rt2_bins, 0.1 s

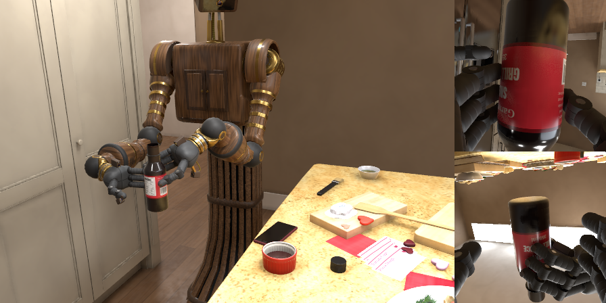R 714 60 156, 31 95 -8, -95 31 0, 100, tips 0 -60 145, 23 58 147, 0 58 147, -23 58 147. L 738 139 207, 82 -37 -43, 41 91 0, 52, tips 0 36 145, 23 -33 146, 0 -34 147, -23 -31 146. Camera 1603 758 597, -87 -40 -29, -41 91 -3

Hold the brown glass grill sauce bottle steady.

0 128 128 128 128 128 128 53 128 128 128 128 128 128 128 128 128 128 128 128 128 128 128 128 128 128 180 128 128 128 128 128 128 128 128 128 128 128 128
